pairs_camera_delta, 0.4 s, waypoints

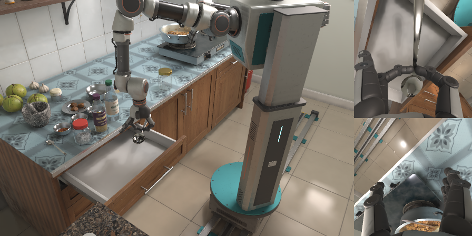R 151 -509 1891, -1 83 56, -95 16 -26, 126, tips 0 -75 145, 23 74 147, 0 74 147, -23 74 147. L -166 59 1367, -1 83 56, 99 9 -12, 1, tips 0 13 129, 23 -92 138, 0 -6 130, -23 -92 138. Base. Camera 1608, 1 -83 -56

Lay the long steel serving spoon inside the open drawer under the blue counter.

R: position x=+0 y=+0 z=+0 | L: position x=-23 y=+61 z=-24 rotation rx=-0.5 ry=+12.7 rz=+8.6 grip=-1 thumb thumb_x=+0 thumb_y=-3 thumb_z=-2 index index_x=+0 index_y=-2 index_z=-1 middle middle_x=+0 middle_y=+3 middle_z=-2 ring ring_x=+0 ring_y=-2 ring_z=-1 | base forward=+0 left=+0 turn_left=+0.0
